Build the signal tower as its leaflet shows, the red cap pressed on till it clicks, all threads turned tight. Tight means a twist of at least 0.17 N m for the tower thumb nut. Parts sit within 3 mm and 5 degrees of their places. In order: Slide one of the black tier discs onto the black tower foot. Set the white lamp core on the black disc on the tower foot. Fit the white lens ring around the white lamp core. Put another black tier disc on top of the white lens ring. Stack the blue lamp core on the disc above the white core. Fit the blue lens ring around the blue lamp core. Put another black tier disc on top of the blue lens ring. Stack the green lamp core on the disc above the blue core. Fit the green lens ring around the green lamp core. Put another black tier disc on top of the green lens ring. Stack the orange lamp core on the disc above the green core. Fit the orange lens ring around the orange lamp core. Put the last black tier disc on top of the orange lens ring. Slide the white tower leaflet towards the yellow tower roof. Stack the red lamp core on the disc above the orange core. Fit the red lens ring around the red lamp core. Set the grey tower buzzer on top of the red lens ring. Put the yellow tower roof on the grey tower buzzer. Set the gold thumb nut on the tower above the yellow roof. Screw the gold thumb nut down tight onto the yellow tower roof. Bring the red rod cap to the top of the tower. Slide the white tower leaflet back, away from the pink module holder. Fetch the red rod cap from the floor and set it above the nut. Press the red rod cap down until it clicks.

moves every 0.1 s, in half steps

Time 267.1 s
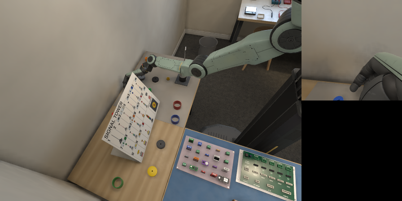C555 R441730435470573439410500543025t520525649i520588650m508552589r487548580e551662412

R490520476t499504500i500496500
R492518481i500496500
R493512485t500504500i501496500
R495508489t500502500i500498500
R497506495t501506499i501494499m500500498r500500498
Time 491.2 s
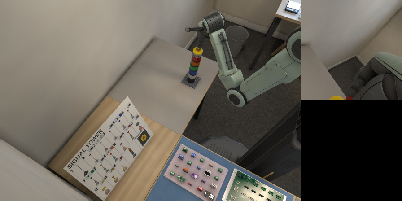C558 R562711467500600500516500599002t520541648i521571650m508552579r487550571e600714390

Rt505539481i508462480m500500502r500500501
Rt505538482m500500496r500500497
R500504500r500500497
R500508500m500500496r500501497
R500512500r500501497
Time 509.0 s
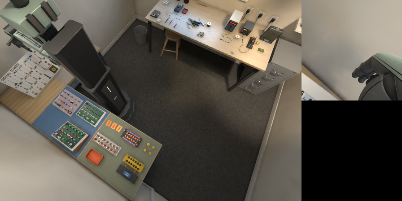C570 R199750474500600500409500542115t519487647i527625649m505625650r484626646e295736434

E606403
E588419
E556449
hold
hold
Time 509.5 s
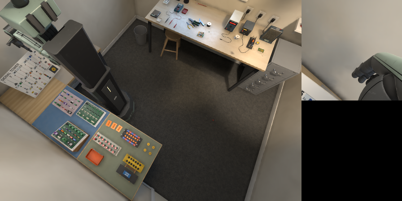C570 R199750474500600500409500542115t519487647i527625649m505625650r484626646e295736434

hold
hold
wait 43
E497500
E481499
E453497
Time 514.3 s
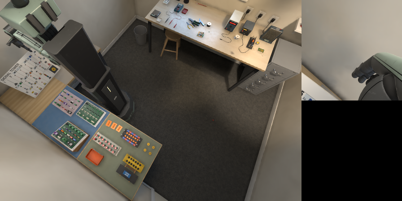C570 R199750474500600500409500542115t519487647i527625649m505625650r484626646e295736434

E419496
E389494
E370493
E364493
E371494
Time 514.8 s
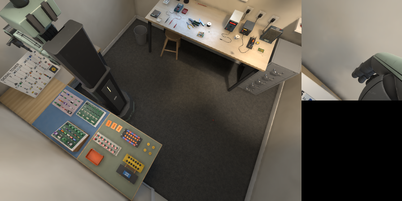C570 R199750474500600500409500542115t519487647i527625649m505625650r484626646e295736434

E392495
E424496
hold
hold
hold
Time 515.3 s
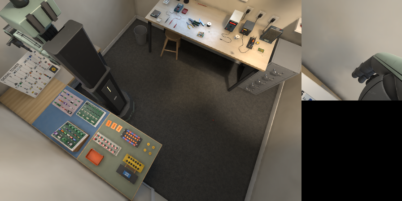C570 R199750474500600500409500542115t519487647i527625649m505625650r484626646e295736434

hold
hold
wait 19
B498500502
B495500507
R502498499 B490500514
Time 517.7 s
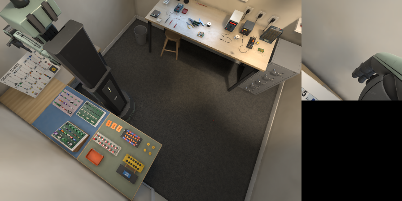C570 R199750471500600500409500541115t519487647i527625649m505625650r484626646e296736433

B484500521
R502498495 B479499527
B475499534
B471499538
B466499542
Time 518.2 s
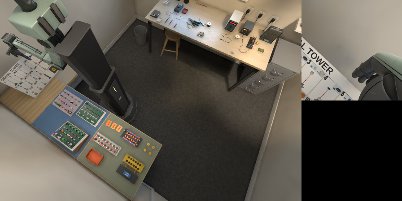C570 R204750445500600500404500529115t519487647i527625649m505625650r484626646e304736420

B462498548
B459498554
B456498557
R502498498 B454497559
B452497563
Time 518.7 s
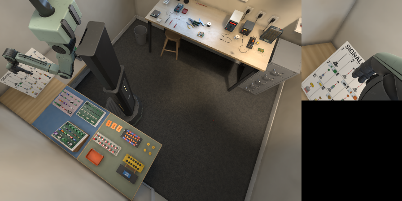C570 R221750401500600500400500508115t519487647i527625649m505625650r484626646e323736400

B450497564
B448497565
B448497568
B448496568
B448496568
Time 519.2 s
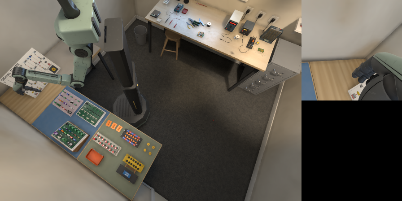C570 R253750355500600500402500482115t519487647i527625649m505625650r484626646e351736380

B448497565
B450497563
B452497563
B454497560
B456497556
